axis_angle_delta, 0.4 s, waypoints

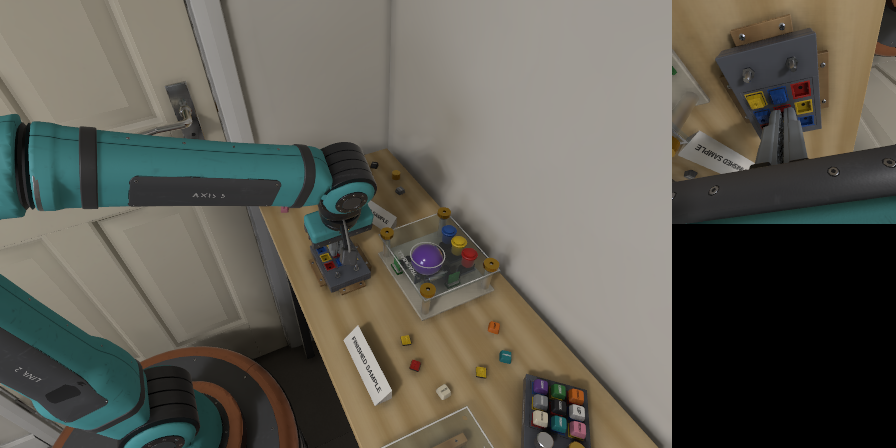R 483 -22 38, 6 27 -96, -98 21 0, 3. Camera 213 -483 632, 36 61 -70, 82 -57 -7

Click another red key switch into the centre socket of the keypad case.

position: 0.0 0.0 0.0; gripper: 0.9
